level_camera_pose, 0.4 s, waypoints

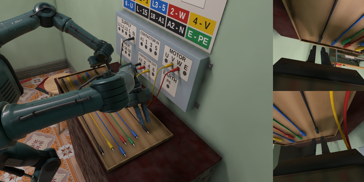R 62 568 534, 36 73 -57, 84 1 54, 17. L -199 568 938, -36 74 57, -84 1 -54, 17. Base. Camera 1465, 3 62 79, 100 -5 0
R515642384536573443584501554017 L450642484464574557416501446017 B500500500

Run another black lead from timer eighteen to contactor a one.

R516650384 L451650484463574557416500446017
